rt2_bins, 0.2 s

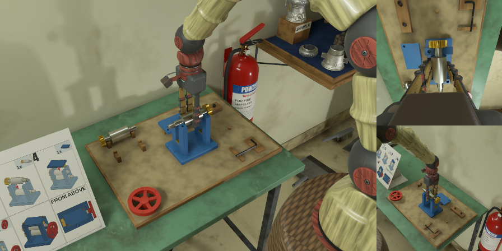R 604 -57 148, 0 0 -100, -98 17 0, 38. Base. Camera -43 548 880, 56 -51 -65, -69 -73 -2

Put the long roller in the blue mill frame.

0 128 128 124 128 128 128 255 128 128 128
